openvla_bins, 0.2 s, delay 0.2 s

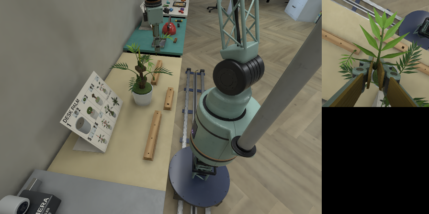R -23 -377 1033, 7 68 73, 17 71 -68, 11. Base. Camera 1583, 2 -69 -72

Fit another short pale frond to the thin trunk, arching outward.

109 141 114 129 109 109 0 128 128 128
